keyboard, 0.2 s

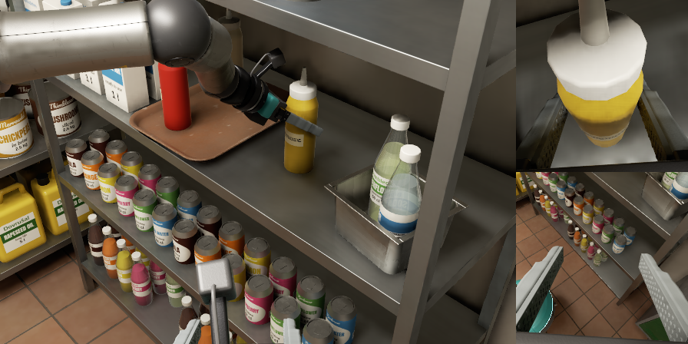R -17 448 355, 3 58 82, 100 -3 -2, 80. L 94 588 972, 71 60 36, 46 -2 -89, 61. Camera 693, 0 59 81, 100 0 0

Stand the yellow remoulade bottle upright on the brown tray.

L> a8 r13 w7 q1 x2
